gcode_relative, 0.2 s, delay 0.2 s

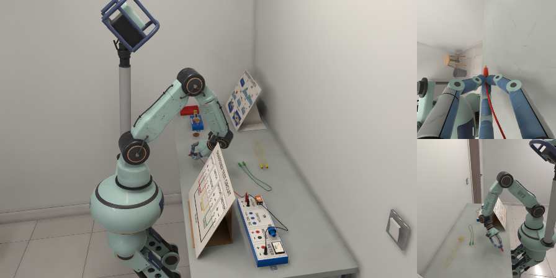R 247 248 67, -57 56 -60, 47 -38 -80, 0, tips 0 -9 146, 7 4 146, -6 3 147. Base. Camera 150 -1453 1054, 9 88 -47, 99 -13 -4

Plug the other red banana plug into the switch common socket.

G91 G1 X1.3 Y-0.6 Z7.5 A0.0 B0.0 C0.0 S0.1
